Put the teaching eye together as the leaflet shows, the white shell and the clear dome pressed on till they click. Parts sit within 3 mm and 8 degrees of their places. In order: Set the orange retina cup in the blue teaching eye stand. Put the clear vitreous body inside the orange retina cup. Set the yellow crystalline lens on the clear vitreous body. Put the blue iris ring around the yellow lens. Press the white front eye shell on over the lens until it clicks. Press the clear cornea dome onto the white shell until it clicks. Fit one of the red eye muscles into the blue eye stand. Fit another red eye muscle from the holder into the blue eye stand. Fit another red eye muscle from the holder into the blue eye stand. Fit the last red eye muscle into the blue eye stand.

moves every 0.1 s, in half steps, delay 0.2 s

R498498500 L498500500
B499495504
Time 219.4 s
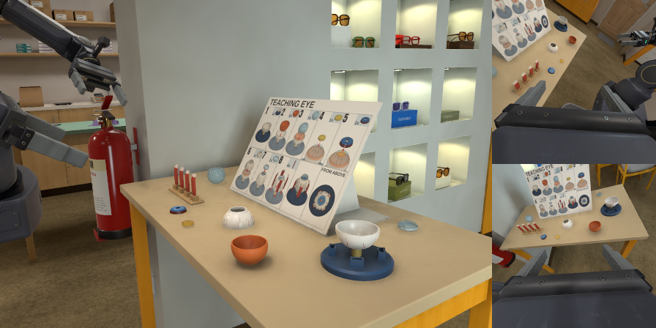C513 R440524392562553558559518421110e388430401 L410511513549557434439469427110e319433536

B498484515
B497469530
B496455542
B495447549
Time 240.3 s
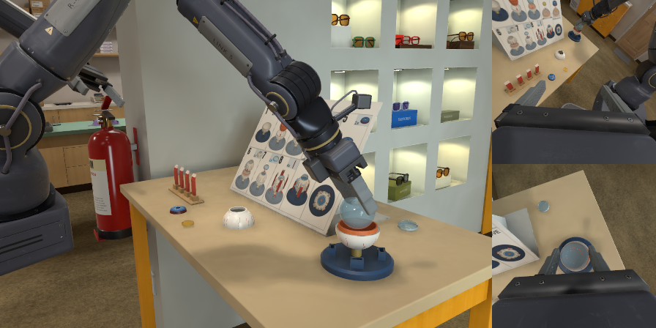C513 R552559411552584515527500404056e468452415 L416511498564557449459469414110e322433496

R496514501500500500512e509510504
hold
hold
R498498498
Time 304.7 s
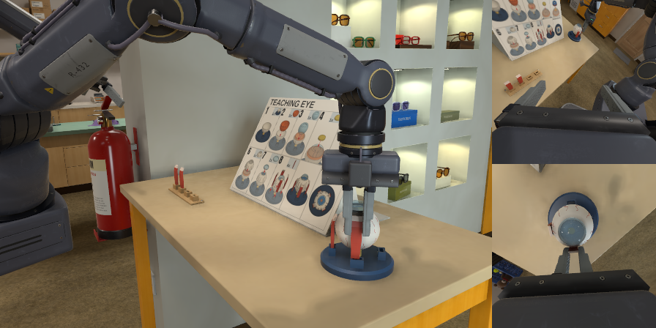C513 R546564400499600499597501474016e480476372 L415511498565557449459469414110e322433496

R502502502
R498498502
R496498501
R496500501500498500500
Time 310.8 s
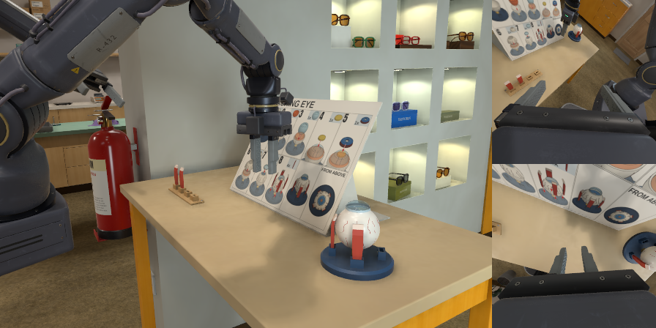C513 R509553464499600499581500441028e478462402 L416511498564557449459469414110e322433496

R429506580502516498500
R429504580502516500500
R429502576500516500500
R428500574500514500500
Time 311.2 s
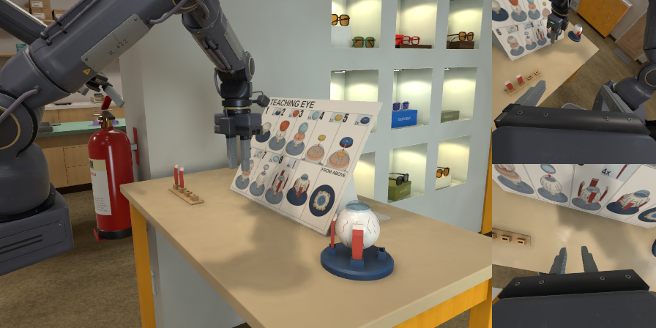C513 R494554482500600499573499432028e477463415 L415511498565557449459469414110e322433496

R424500575502514500500
R426500571502516500500
R426498571500516500500
R426500571500516500500
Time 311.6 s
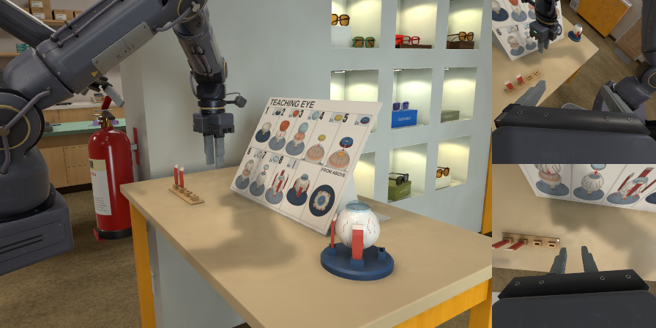C513 R478555498500600500565500424028e474464429 L415511498565557449459469414110e322433496

R424502571500516500500
R429504568502514500500
R439508558502512500500
R451514546502510500500
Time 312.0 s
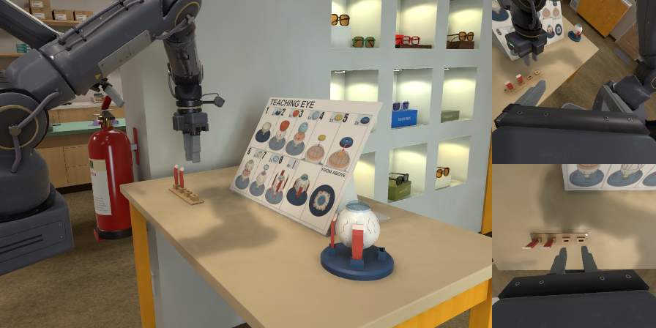C513 R462555514500600499555499416028e468467444 L415511498565557449459469414110e322433496

R472516525
R488518510500502500500
hold
R500502500
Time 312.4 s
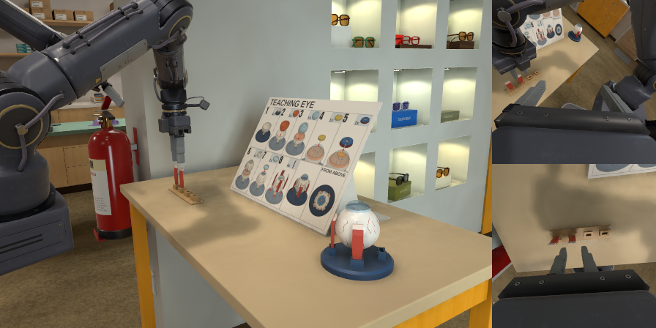C513 R453559523500600500550500413028e464470452 L415511498565557449459469414110e322433496

hold
R500500498
hold
hold
hold
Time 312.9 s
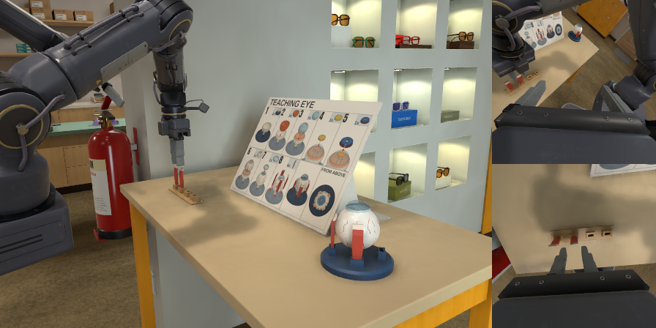C513 R453560523500600500550500413028e464471452 L415511498565557449459469414110e322433496

hold
hold
R501498496
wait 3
R498512498
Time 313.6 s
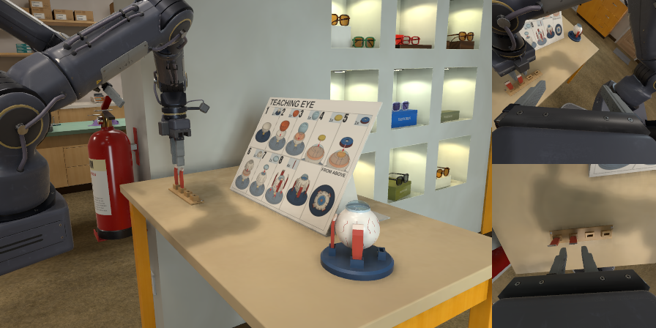C513 R453560523500600500550500413028e464470452 L415511498565557449459469414110e322433496

R498526498
R499534496
R499534496
R497528496502498500500
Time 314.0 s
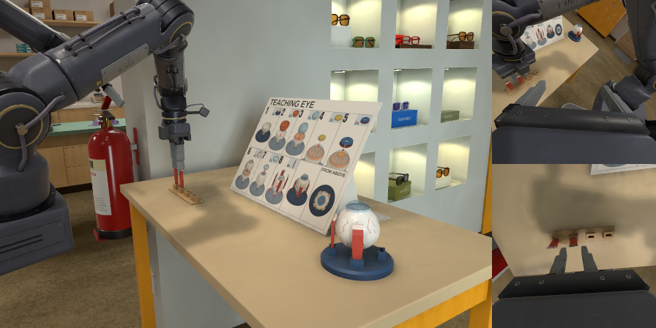C513 R453565522500600499550500413028e465473453 L415511498565557449459469414110e322433496

R500518498
hold
R500500498
R498498498500500500482
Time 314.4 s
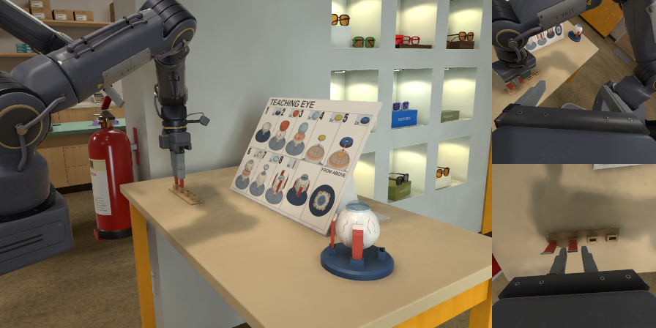C513 R453569522500600500550500414028e466475454 L415511498565557449459469414110e322433496

hold
hold
R500498498
hold
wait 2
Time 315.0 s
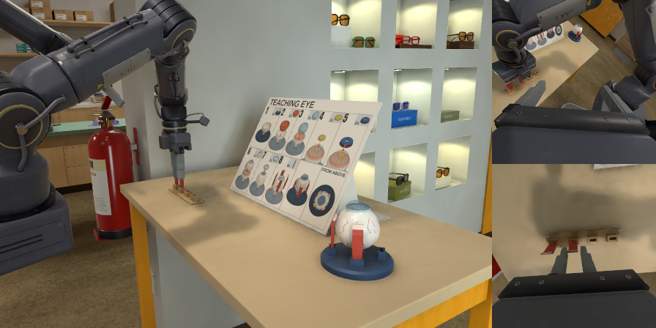C513 R453569522500600500550500414017e465475454 L415511498565557449459469414110e322433496

hold
R500478498
R503458495500504500500
R521452484500516500500
R539458468500526500500
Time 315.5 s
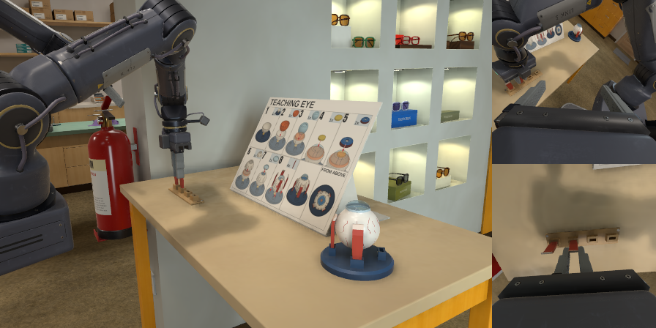C513 R453566522500600500550500413016e465472452 L415511498565557449459469414110e322433496

R552464460500534500500
R554472460500536500500
R556476459500538500500
R556480459500538500500
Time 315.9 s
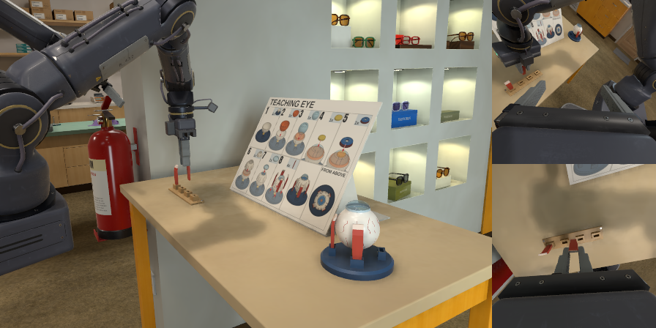C513 R462558516500600500531500405016e468466443 L415511498565557449459469414110e322433496

R556482459500538500500
R555482457500538500500
R555482457498538500500
R558482459498538500500
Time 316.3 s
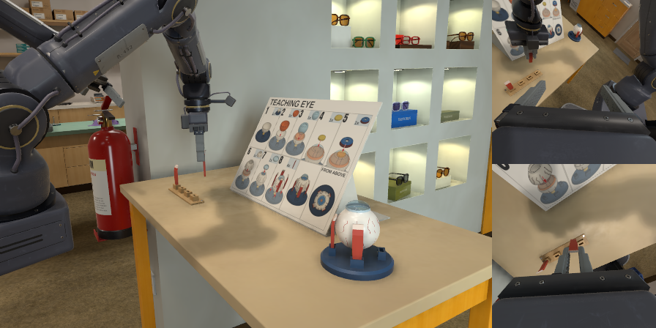C513 R474554507500600500503500400016e470462435 L415511498565557449459469414110e322433496

R554484460500536500500
R555486457500536498500
R555488455500536498500
R554488453500538500500
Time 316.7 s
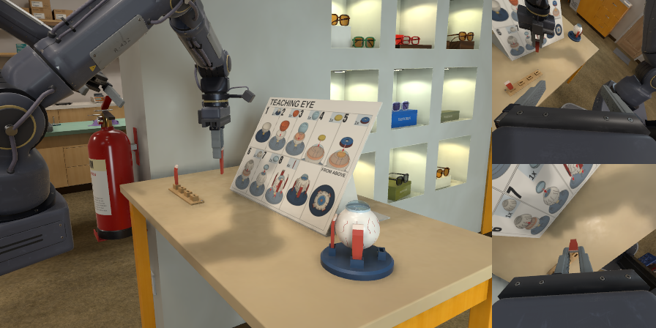C513 R487550498500600500475500403016e471459428 L415511498565557449459469414110e322433496

R554490451500538500500
R554490451500536500500
R554492449500536500500
R553494447500538500500
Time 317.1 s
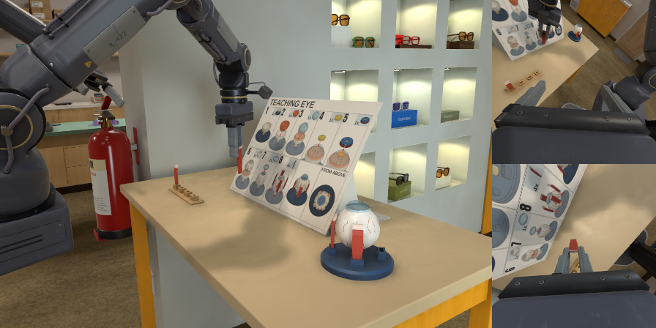C513 R499548488500600500448500414016e472458421 L415511498565557449459469414110e322433496

R553496445500538498500
R555496443500538498500
R554498441500536500500
R556502439500538500500
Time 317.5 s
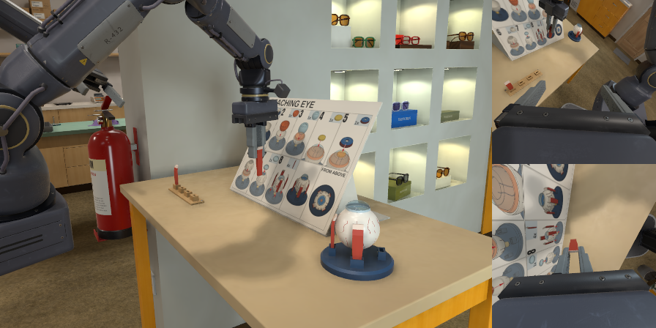C513 R511547477500600500426500433016e473457416 L415511498565557449459469414110e322433496

R554504437500538500500
R553504433500536500500
R552506431500536498500e518518464
R552510429500538498500e520522464
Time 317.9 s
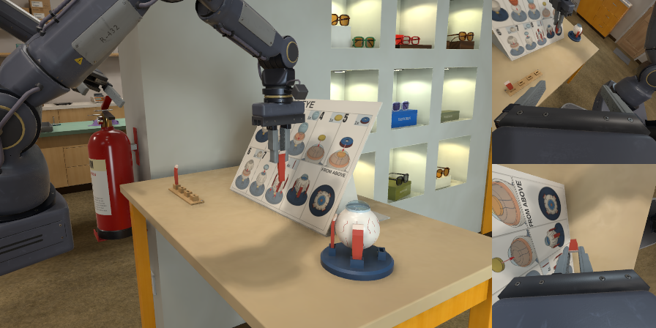C513 R524548464500600500410500456016e475459410 L415511498565557449459469414110e322433496

R553512425500538500500e520526464
R552514427500536500500e520528466
R553516423500536500500e521528470
R551516425500536498500e520532468
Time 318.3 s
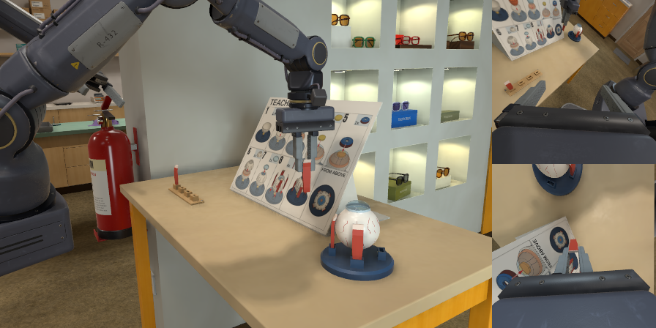C513 R536551448500600500401500484016e479464402 L415511498565557449459469414110e322433496

R551518425500536498500e523538471
R548520430500534500500
R538524442500530500500e519538480
R527528456500524498500e517536481
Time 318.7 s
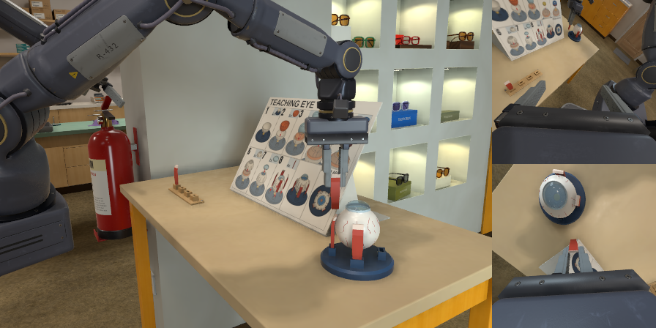C513 R548555431500600500401500511016e483471396 L416511498565557449459469414110e322433496

R514526475500514498500
R501520494
R496510501
R496502501
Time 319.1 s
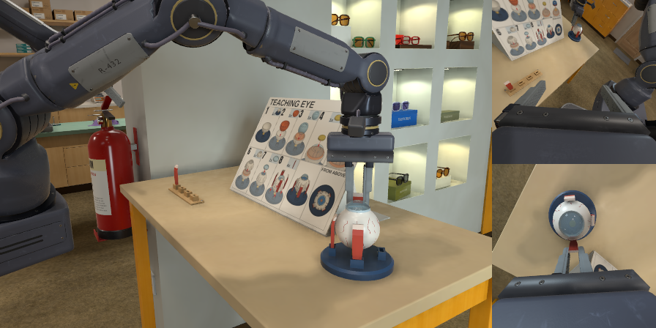C513 R553561424500600500403500526016e486477393 L416511498564557449459469414110e322433496

hold
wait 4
R496496501
hold
hold
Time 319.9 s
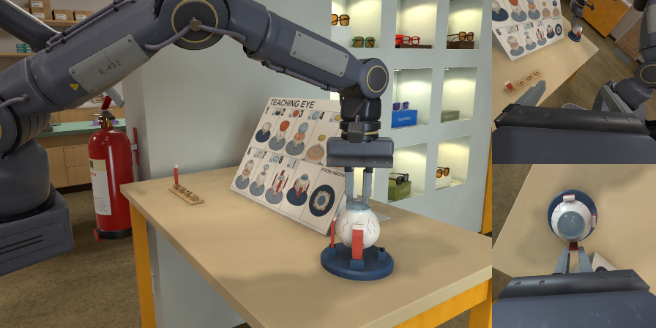C513 R553562424500600500403500525016e486477393 L416511498564557449459469414110e322433496

hold
R496500499
R495502495
R497504492
R497506494
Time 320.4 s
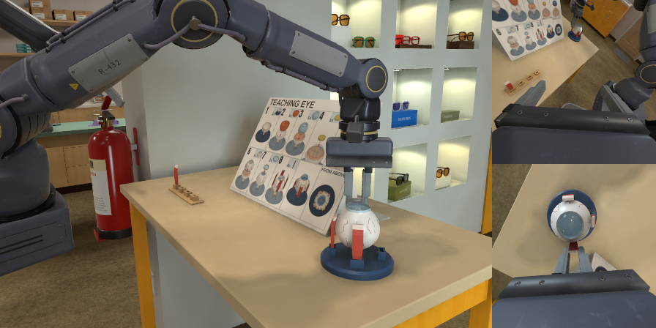C513 R553562423500600500403500525016e486477393 L416511498564557449459469414110e322433496

R496508499
R496508501
R498508500
R498508500
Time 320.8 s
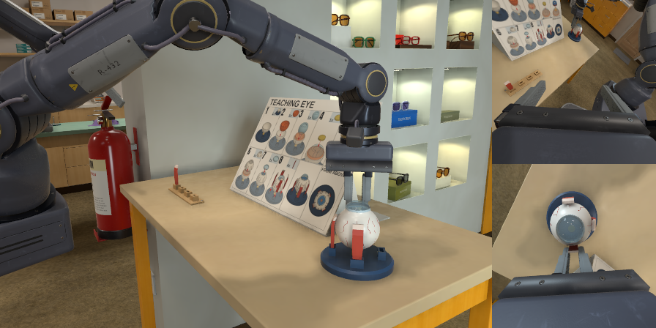C513 R552565423500600500403500525016e486477392 L416511498564557449459469414110e322433496

R498508500
R498508500
R498504500500500500512
hold
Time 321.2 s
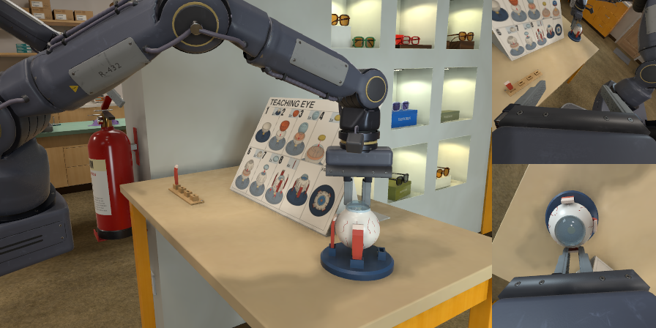C513 R552567423500600500403500525016e486479392 L416511498564557449459469414110e322433496

hold
hold
hold
hold
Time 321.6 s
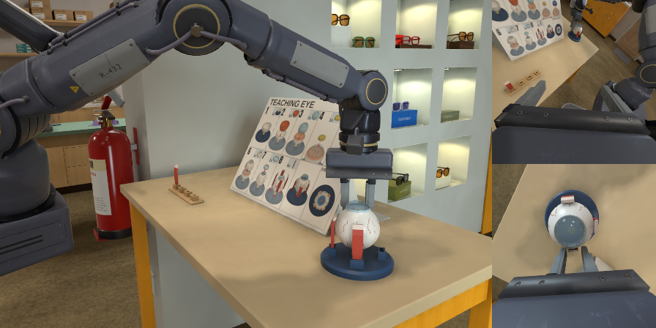C513 R553567423500600500403500525028e487479393 L416511498564557449459469414110e322433496

hold
hold
hold
hold
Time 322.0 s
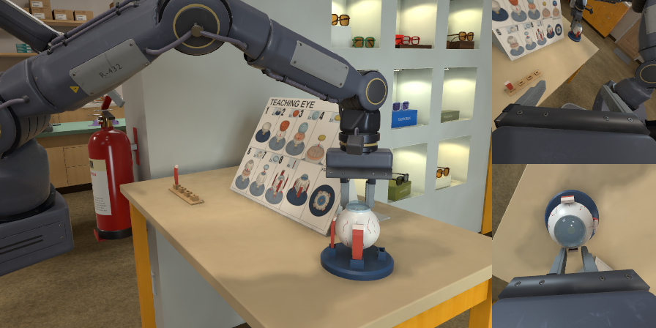C513 R553567423500600500403500525028e487479393 L416511498564557449459469414110e322433496

hold
hold
hold
hold
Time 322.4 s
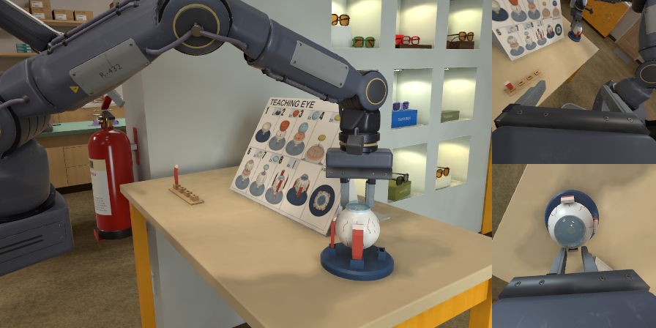C513 R553567423500600500403500525028e487479393 L416511498564557449459469414110e322433496

hold
R498478498
R494456503500498500500
R485444517500490500500
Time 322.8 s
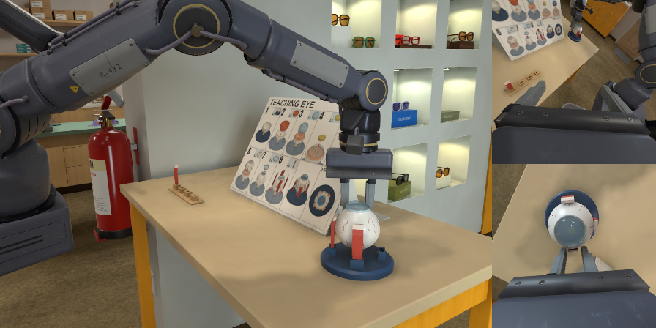C513 R552566423500600500403500525028e486478392 L416511498564557449459469414110e322433496

R474450535500480500500
R464466549500472500500
R454484561500464500500
R451498564500462500500
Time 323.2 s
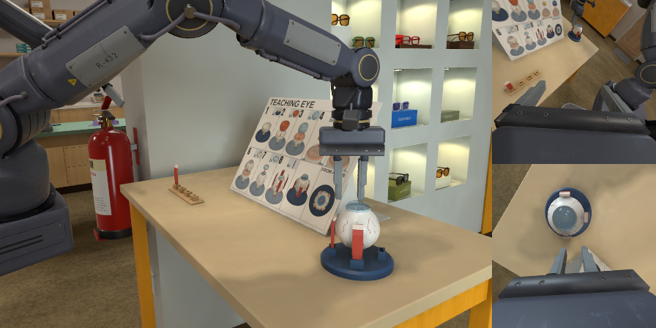C513 R548556430500600500401500512028e483471394 L416511498564557449459469414110e322433496

R453500564500462500500
R453502566500462500500
R453504564500464500500
R451506566500462502500
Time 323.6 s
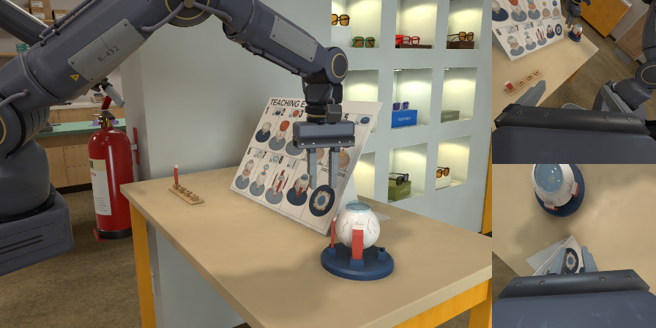C513 R538556444500600499401500483028e482468397 L416511498564557449459469414110e322433496

R451506566500462502500
R451506564500462500500
R449504564502462500500
R449504564502462500500
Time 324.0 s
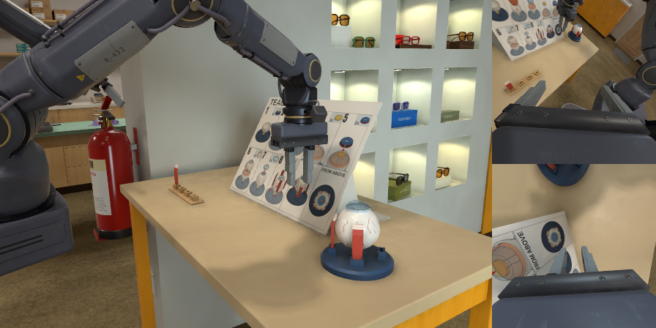C513 R528558458500600499410499456028e482468403 L416511498564557449459469414110e322433496

R446504563500462500500
R446504561500462500500
R444502561500462500500
R442500561500464500500
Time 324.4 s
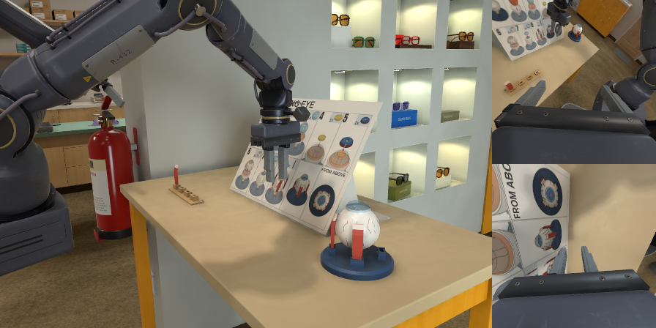C513 R517559472500600500427500432028e482469409 L415511498564557449459469414110e322433496

R442500561500464500500
R440500562500462500500
R440498560502462500500
R436498561502462500500
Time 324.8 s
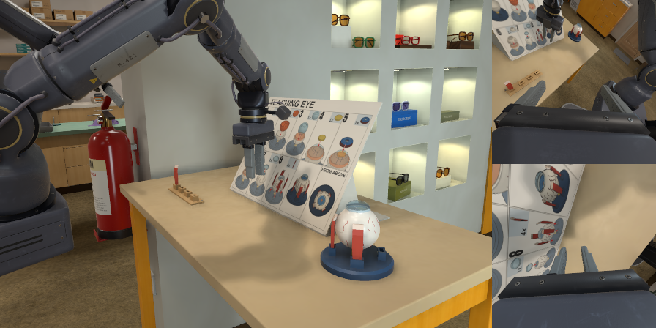C513 R504560485500600499448499414028e481470418 L415511498564557449459469414110e322433496

R436496559500462500500
R434494559500462500500
R431494557500462500500
R431492555500462500500
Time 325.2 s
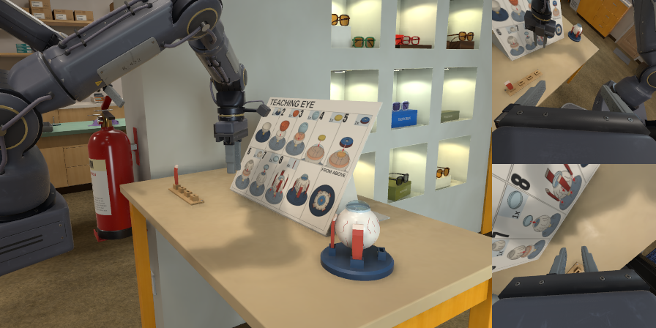C513 R490559499500600500475500403028e479471427 L415511498565557449459469414110e322433496

R429492556500464500500
R425492557500464500500e486516547
R425492555500462500500
R429492554500462502500
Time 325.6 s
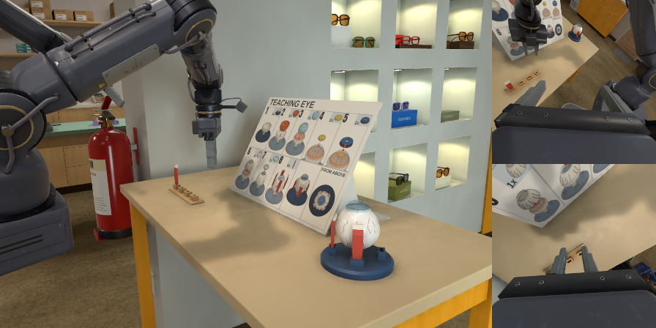C513 R475558511501600499504499400028e476473438 L415511498565557449459469414110e322433496

R429494554502464502500
R425496555502464500500
R428498552500464500500
R439502546500470500500
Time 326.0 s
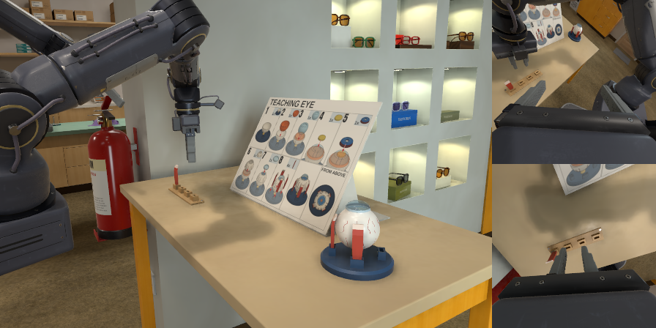C513 R459557523500600500531500405028e471477449 L415511498565557449459469414110e322433496

R450508538500474500500
R467512522502484500500
R482512511502492500500
R492508503
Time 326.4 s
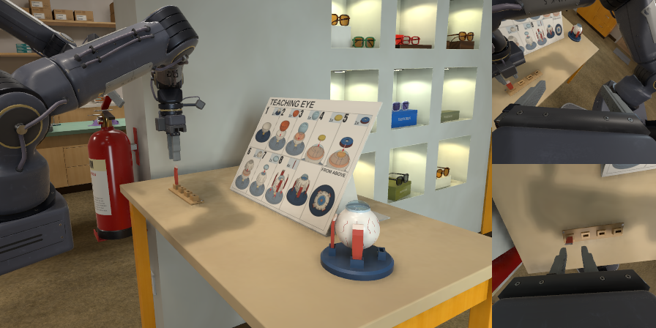C513 R448559532500600500549499413028e465480458 L415511498565557449459469414110e322433496

hold
R500498498500500500500
hold
hold
hold
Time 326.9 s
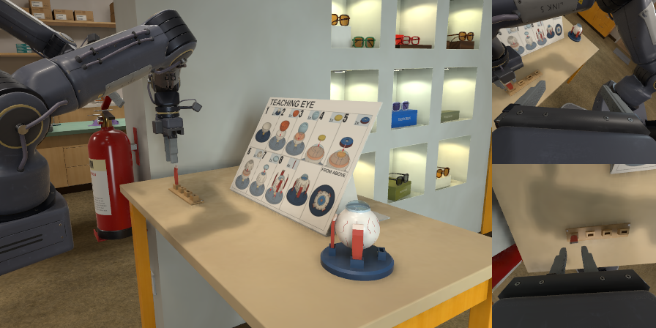C513 R447560532500600500550500413028e464481459 L415511498565557449459469414110e322433496

hold
hold
R501500496
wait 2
R502498498
hold
R500500498
R500512498
R500526500
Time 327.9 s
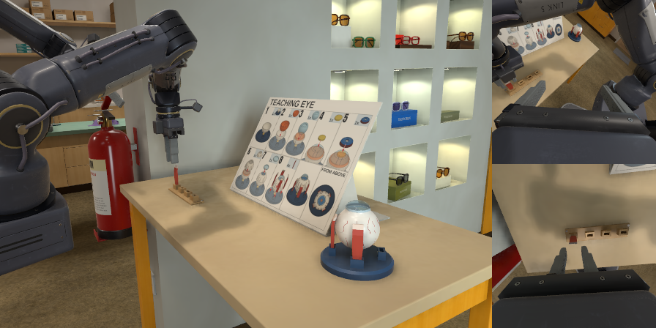C513 R448560532500600500550500413028e465481459 L415511498565557449459469414110e322433496

R500534500
R500534498
R500526498
R498516498
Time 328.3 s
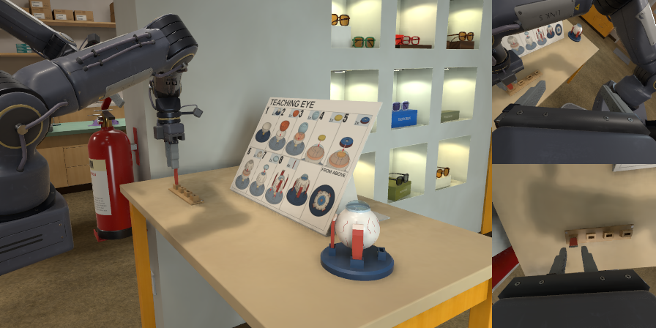C513 R448566532500600500550500413028e465484460 L415511498565557449459469414110e322433496

R498506498
hold
hold
R500498498500500500482
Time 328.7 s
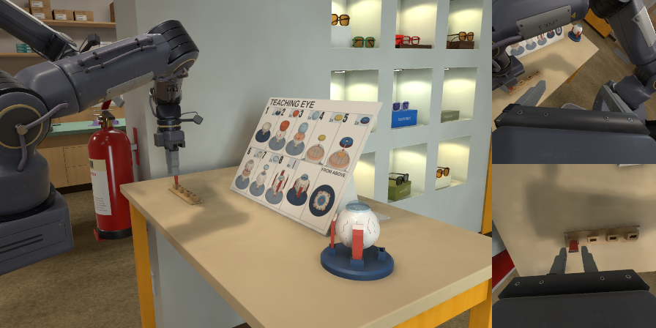C513 R447569532500600500550500413028e465486460 L415511498565557449459469414110e322433496

hold
hold
hold
hold
hold
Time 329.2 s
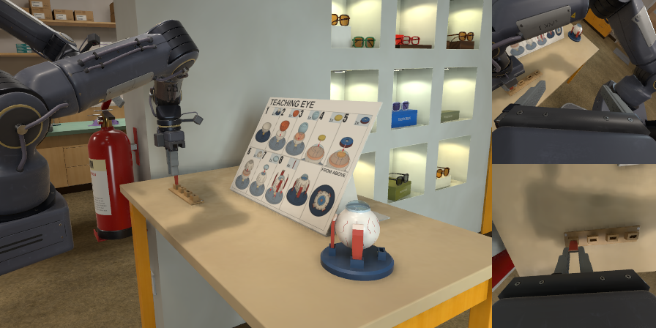C513 R447569532500600500550500413017e465486460 L415511498565557449459469414110e322433496

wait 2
R500478498
R506454497500498500500
R528440485500488500500
R551436470500478500500
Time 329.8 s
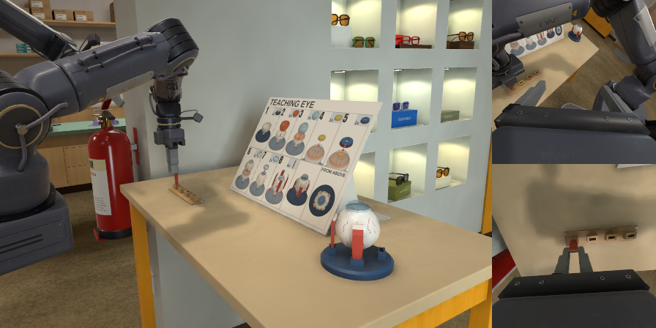C513 R448564532500600500550500414016e465483459 L415511498565557449459469414110e322433496

R572440458500468502500
R581448453500464502500
R587456451500462500500
R587458451500462500500
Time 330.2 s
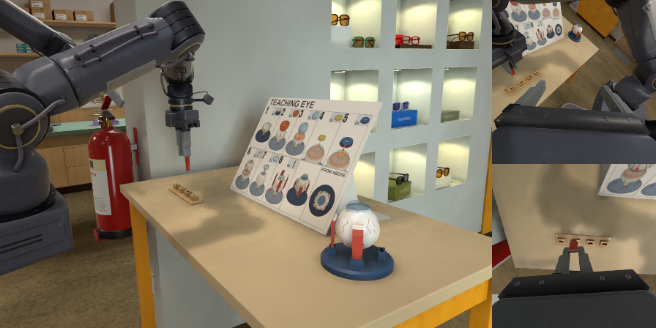C513 R462552524500600500568500427016e472477448 L415511498565557449459469414110e322433496

R589462451500462500500
R587464451500462500500
R587466451500462498500
R584468450500462498500
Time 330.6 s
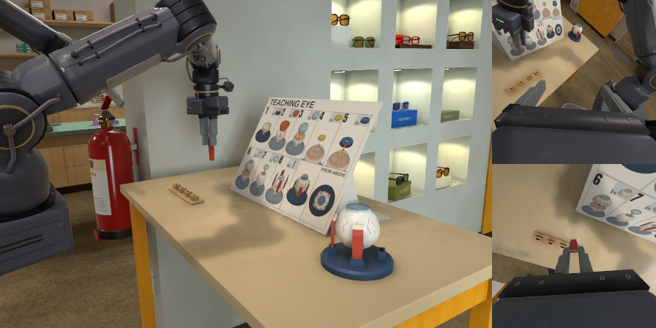C513 R482544514499600500586501449016e478475436 L415511498565557449459469414110e322433496

R584470448500460500500
R580474449500460500500
R579474445500462500500
R575476443500462500500
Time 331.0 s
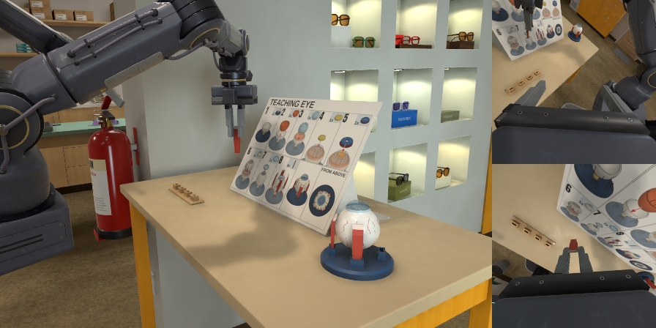C513 R501537503500600500597500477016e481475427 L415511498565557449459469414110e322433496

R574480440500460498500
R570484436500462498500
R569484434500462500500
R565486435500462500500
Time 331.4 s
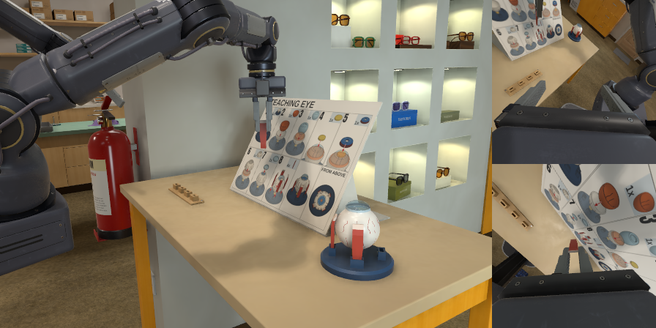C513 R517533490500600500600500505016e484475419 L415511498565557449459469414110e322433496

R563490432500462500500
R564490427500460500500
R560494426500460500500
R557498422498462498500
